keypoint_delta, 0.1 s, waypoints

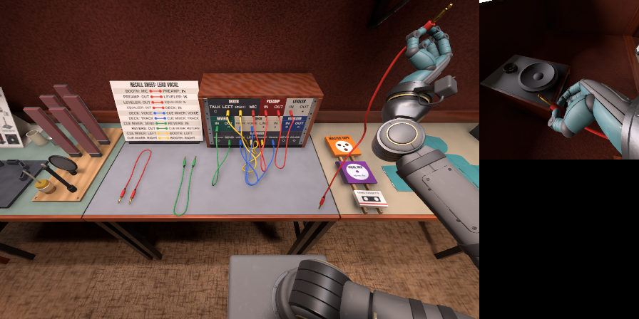R 332 98 406, -25 -65 72, 94 0 33, 1, tips 15 29 90, 15 48 91, 5 37 52. Base. Head 0 49. Camera 710, 0 75 66, 100 0 0

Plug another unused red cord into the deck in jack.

R501488498504500501496500498t502510496i502491495m500500500 B500499500 E501500
